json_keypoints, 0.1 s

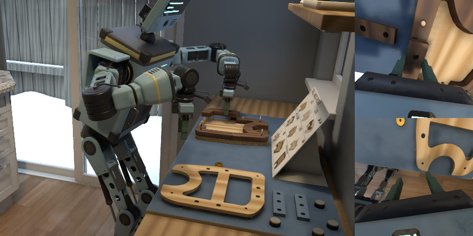R 407 -327 155, 0 0 -100, 52 -85 0, 60. L 425 238 80, 0 1 -100, 18 -98 -1, 41. Base. Camera 844 -1481 638, -35 88 -33, 92 39 5
{"right": {"points": [407.5, -327.3, 275.5, 386.4, -292.9, 155.5, 428.5, -361.3, 155.4]}, "left": {"points": [425.8, 237.8, 200.1, 430.8, 208.5, 79.9, 419.7, 268.5, 80.3]}, "base": [0.0, 0.0, 0.000]}

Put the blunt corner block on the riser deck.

{"left": {"points": [425.9, 238.0, 177.9, 429.9, 213.3, 57.8, 420.6, 263.6, 58.1]}}
